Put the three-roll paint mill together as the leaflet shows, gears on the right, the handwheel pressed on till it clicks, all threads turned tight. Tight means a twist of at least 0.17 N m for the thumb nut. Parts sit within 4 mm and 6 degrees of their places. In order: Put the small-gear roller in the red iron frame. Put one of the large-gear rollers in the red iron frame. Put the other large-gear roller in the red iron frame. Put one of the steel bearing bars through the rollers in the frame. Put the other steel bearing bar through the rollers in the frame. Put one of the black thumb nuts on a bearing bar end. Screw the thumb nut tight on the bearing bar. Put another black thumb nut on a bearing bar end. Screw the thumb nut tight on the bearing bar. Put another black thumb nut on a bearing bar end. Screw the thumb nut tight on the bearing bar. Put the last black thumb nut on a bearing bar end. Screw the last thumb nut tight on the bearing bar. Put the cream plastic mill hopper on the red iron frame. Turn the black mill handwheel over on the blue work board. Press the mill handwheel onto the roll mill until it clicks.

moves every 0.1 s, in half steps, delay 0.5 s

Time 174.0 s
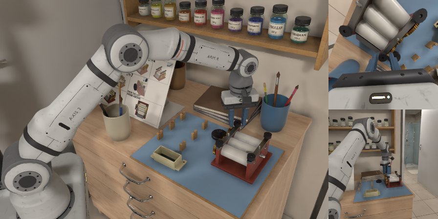C534 R550658448500600500404500471032e470567412

R500500502500400498468
R500498502500438500500
R500500500500478500500
R500500500500496500500
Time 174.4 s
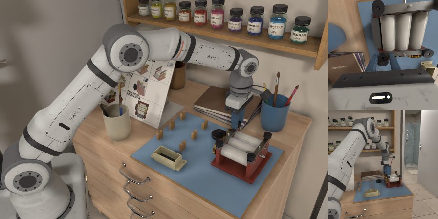C534 R550657448500600500456500410032e470567412

R500500500500508500500
R500500500502550500500
R500500500502592500500
R500500500502612500500
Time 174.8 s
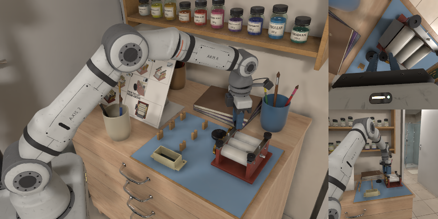C534 R550657448500600500513500401024e470567412

R500500500502616500500
R498500500502618500500
R498500500502618500500
R498500500502616500500
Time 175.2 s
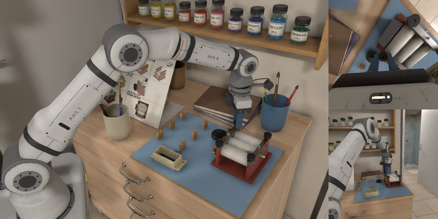C534 R550657448500600500488500401023e470567412

R498500500502616500500
R498500500502616500500
R498500500502616500500
R498500500502618500500
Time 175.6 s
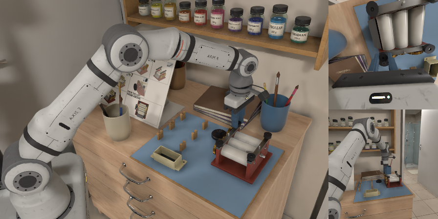C534 R550657448500600500416500446023e470567412

R496502499502618500500
R496502499502616500500
R496502499502616500500
R496502501501616502500
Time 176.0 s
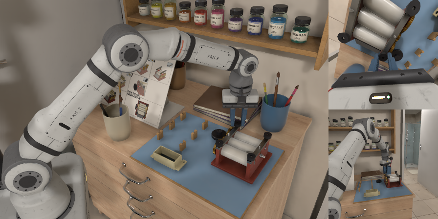C534 R550657448500600500402500519023e470567412

R496502501501616502500
R498502501504618501500
R498502501504618501500
R498502501504616501500
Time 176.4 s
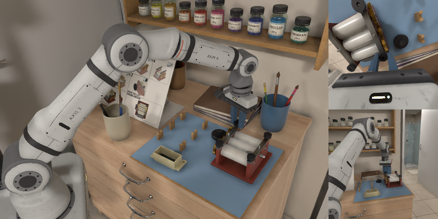C534 R550658448501600500452500588023e470567412

R498502501502616500500
R498502501502616500500
R498502501504616501500
R500502502504616501500
